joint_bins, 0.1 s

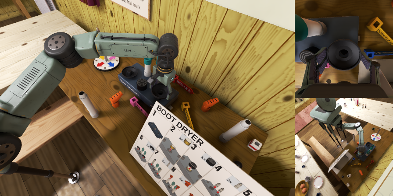R joints -14 106 92 74 -106 -93 -49, 777 -246 118, 0 1 -100, -21 -98 -1, 90. Torso joints 601. Base. Camera 406 -424 647, 47 32 -82, 59 -81 2

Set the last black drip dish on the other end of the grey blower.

128 127 129 128 129 129 128 182 128 128 128 128
